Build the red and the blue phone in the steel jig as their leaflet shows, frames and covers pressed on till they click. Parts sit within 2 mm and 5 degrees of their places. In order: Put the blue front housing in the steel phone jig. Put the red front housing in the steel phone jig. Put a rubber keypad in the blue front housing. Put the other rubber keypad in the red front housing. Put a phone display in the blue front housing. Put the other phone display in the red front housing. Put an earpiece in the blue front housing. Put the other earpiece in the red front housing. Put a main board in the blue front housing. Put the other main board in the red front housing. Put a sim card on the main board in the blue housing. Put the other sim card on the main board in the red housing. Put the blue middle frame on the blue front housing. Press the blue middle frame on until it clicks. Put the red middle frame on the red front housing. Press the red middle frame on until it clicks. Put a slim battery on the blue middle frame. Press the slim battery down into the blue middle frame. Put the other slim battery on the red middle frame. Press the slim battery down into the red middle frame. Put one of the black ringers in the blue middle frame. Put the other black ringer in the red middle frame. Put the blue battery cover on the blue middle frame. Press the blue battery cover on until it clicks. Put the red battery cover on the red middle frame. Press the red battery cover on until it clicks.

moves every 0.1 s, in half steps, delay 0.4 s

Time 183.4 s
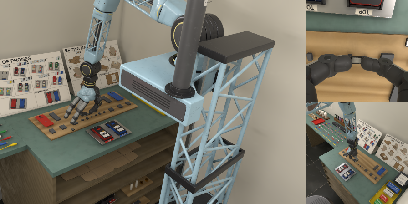C528 R446735632497600500429498430013t500480658i530618662m500516660r470617662e472552619

R568530490
R539526493498502499500
R514514498
hold
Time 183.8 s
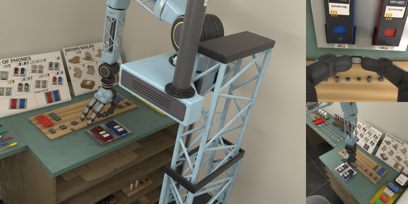C528 R469735629496600499428496430013t500480658i530618662m500516660r470617662e481552625

hold
hold
R498510499
R498518499502500501500
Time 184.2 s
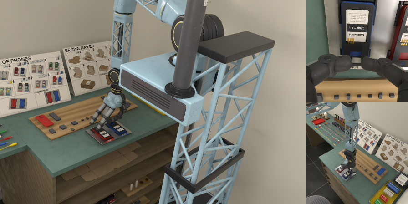C528 R476740628496600498428496431013t500480658i530618663m500516660r470617662e483555627

R500518500
R500510500
R500504500
R500502500
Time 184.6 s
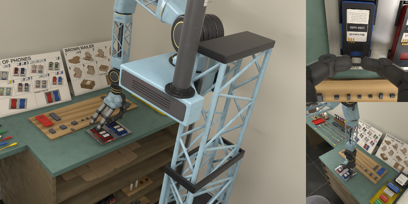C528 R476741628496600498428496431013t500480658i530618663m500516660r470617662e482557627

hold
hold
hold
Rm500499500
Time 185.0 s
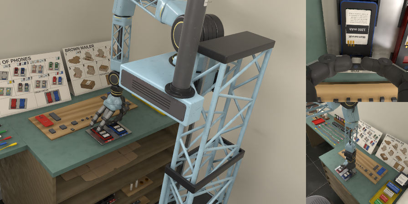C528 R476743628496600498428496431013t500480658i530618663m500516660r470617662e482558626

Rt500500501m500499500
Rt500499500m500501500
hold
Rt500498500i500501499m500503500r500502499
Rt500498500i500504497m500503500r500504497
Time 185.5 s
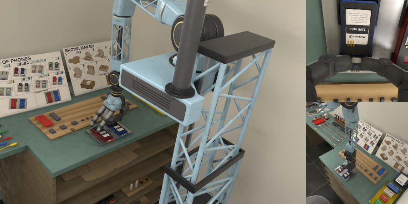C528 R476743628496600498428496431013t500480658i530618663m500516660r470617662e482558626

Ri500505496r500505496
Ri500505496r500504497
Rr500503497
Rr500502498
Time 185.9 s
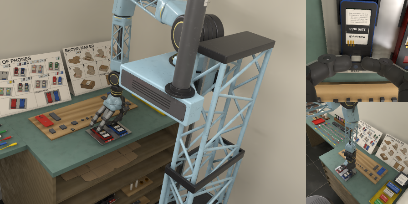C528 R476743628496600498428496431016t500479658i530619662m500518660r470619661e482558626

Ri500501499
hold
Rr500501500
R500494500m500501500
R500484500i500502498
R489474495500510500500
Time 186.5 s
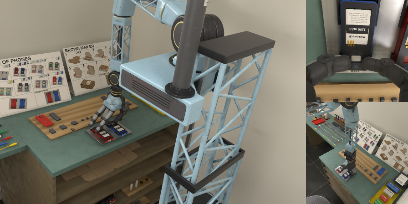C528 R476743628496600498428496431018t500478658i530624658m500519660r470624657e482558626

R470470489500528500500
R441474479499548497500
R418480472499566497500
R404486465501574498500
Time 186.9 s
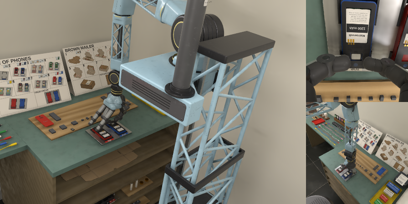C528 R475740628496600499426496433019t500478658i530623659m500520660r470625657e481555626

R402492464501578498500i500503497
R402498464500578500500
R401502465500576500500
R401510465500576500500
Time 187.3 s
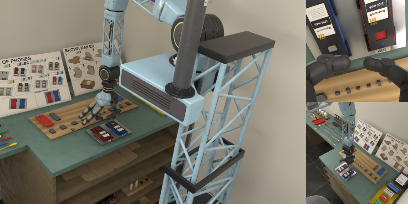C528 R460736623496600500405496470019t500478658i530623659m500520660r470625657e470551617

R401516465500576500500
R414524470500568500500
R437526479500554500500
R464522486500534500500
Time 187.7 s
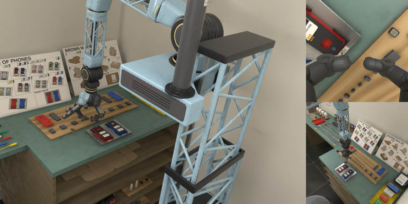C528 R439736615497600502404497526019t500478658i530622659m500520660r470625657e455553603

R486510497
hold
R502500501
hold
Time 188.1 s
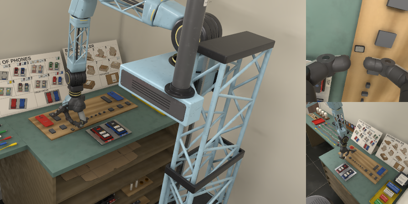C528 R425741610499600502422498562019t500478658i530622659m500520660r470625657e444559591

R500510500500500500500
R500524500
R500532500
R498524499
